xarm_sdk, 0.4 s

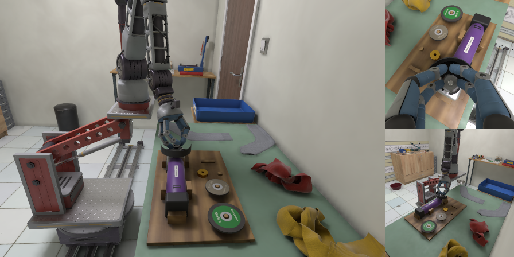R 495 -423 111, 28 -55 -79, -88 -47 0, 2, tips 19 -11 143, 18 7 143, -18 21 146, -18 -19 146. Camera 464 -1089 469, 11 91 -41, 99 -9 6
arm.set_servo_cartesian([495.4, -423.4, 111.4, 179.7, -38.0, -62.0])
arm.set_gripper_position(13)
arm.move_thumb(18.7, -11.2, 143.1)
arm.move_index(18.4, 6.7, 142.8)
arm.move_middle(-18.4, 20.9, 146.2)
arm.move_ring(-18.4, -18.8, 146.0)

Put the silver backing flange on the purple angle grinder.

arm.set_servo_cartesian([495.5, -423.4, 110.4, 179.6, -38.0, -62.0])
arm.set_gripper_position(62)
arm.move_thumb(18.7, -16.2, 145.1)
arm.move_index(18.4, 13.7, 144.8)
arm.move_middle(-18.4, 13.9, 144.2)
arm.move_ring(-18.4, -12.8, 144.0)
